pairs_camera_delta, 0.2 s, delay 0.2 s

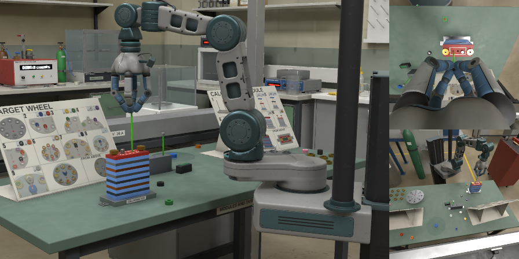R -185 -66 1637, -1 99 16, -100 -1 4, 6, tips 0 -13 156, 12 0 157, 0 12 157, -13 0 157. Base. Camera 1342, 1 -99 -16

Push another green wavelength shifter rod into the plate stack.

position x=+0 y=+48 z=+9 grip=-6 thumb thumb_x=+0 thumb_y=+10 thumb_z=-5 index index_x=-17 index_y=+0 index_z=-10 middle middle_x=+0 middle_y=-17 middle_z=-10 ring ring_x=+16 ring_y=+0 ring_z=-9 | base forward=+0 left=+0 turn_left=+0.0
